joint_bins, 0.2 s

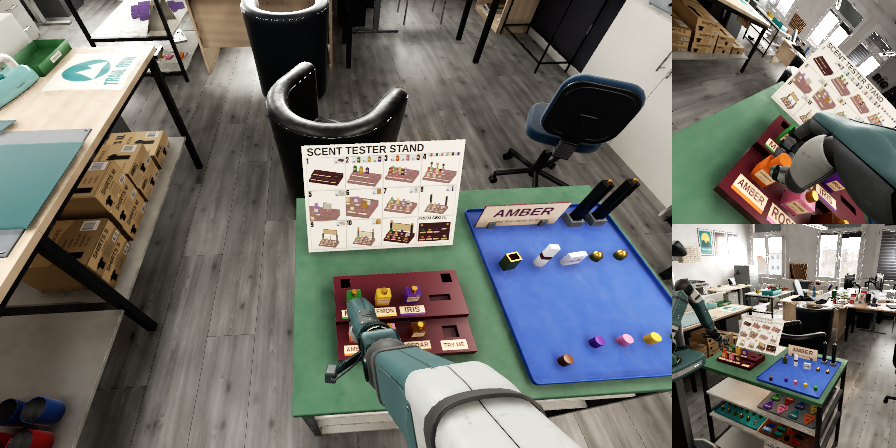R joints -95 27 130 -17 2, 0 479 89, -2 6 -100, -7 100 6, 11, tips 15 35 123, 22 60 124, 4 62 124. Torso joints 692. Base. Head 87 53. Camera -56 246 776, 3 61 -79, 100 -5 0

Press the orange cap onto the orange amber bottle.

128 124 130 130 128 30 126 113 133 129 138 131 127 133 130 128 128 128 128 128 128
